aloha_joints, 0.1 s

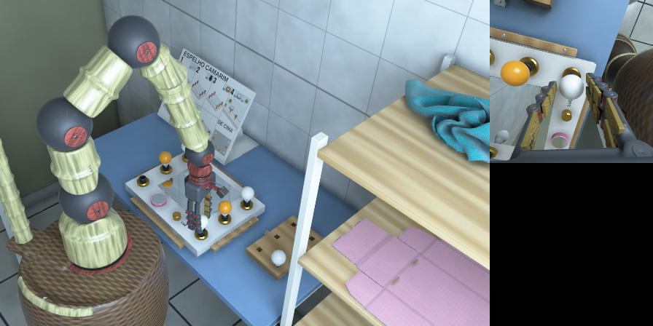R joints 28 -3 45 121 0 17 -111, 326 -158 107, 0 0 -100, -99 13 0, 54. Torso joints 294. Base. Camera -645 -665 1307, 70 27 -66, 40 -92 5
[0.495, -0.057, 0.788, 2.105, 0.006, 0.300, -1.942, 0.41, 0.294, 0.000, 0.000, 0.000]

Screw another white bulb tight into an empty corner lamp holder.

[0.493, -0.056, 0.784, 2.108, -0.005, 0.299, -2.450, 0.41, 0.294, 0.000, 0.000, 0.000]
